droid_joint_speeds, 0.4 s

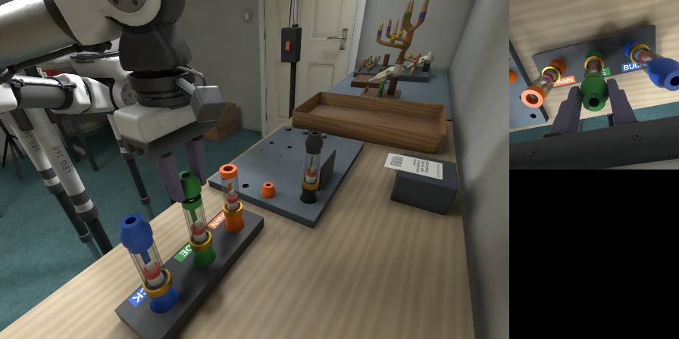R joints 70 105 -75 98 -72 102 -150, 705 -156 190, 0 0 -100, 3 -100 0, 33. Torso joints 541. Camera 947 -325 387, -50 68 -54, 82 57 -4

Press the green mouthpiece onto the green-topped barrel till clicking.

[0.01, -0.02, -0.01, 0.03, -0.01, -0.02, 0.01, 0.81, 0.000]
